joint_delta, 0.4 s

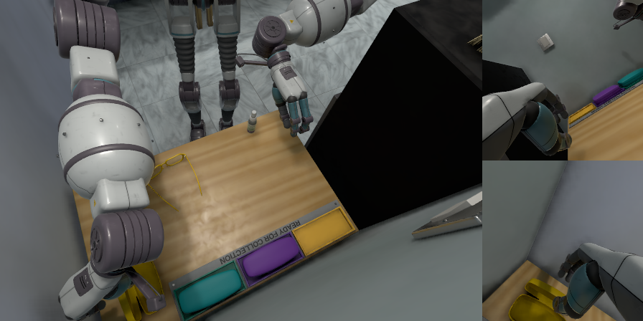R joints 60 6 -29 46 -11 -88 84, 898 -240 117, 1 0 -100, 38 -93 0, 43, tips 21 26 153, 34 89 155, 9 89 154. L joints 24 51 -62 126 -36 -84 92, 529 222 136, 54 18 -82, -78 -27 -57, 32, tips 21 -32 153, 34 -84 155, 9 -84 154. Torso joints 562. Base. Camera 908 -6 743, -42 10 -90, 11 99 6

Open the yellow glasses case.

R502490498460492525515491t500504500i500494500m500495500 L500500500500500500500499t500499500i501499500m500500500 B500500500
